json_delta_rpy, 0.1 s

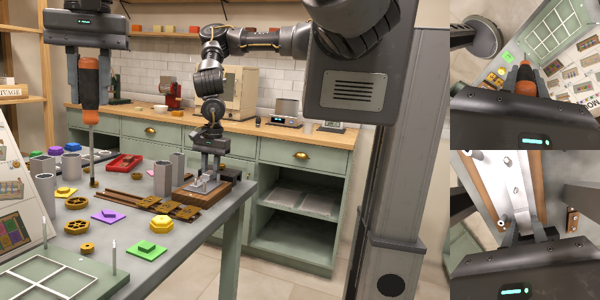R 391 -128 51, 0 0 -100, 98 -20 0, 28. L 460 400 328, 0 0 -100, 93 37 0, 29. Base. Camera 149 869 388, 19 -95 -24, -97 -21 7

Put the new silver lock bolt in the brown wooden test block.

{"right": {"position": {"x": 0.4, "y": 0.0, "z": -1.2}, "rotation": {"roll": -0.2, "pitch": 0.1, "yaw": -0.2}, "grip": 0.44}, "left": {"grip": 0.00}}
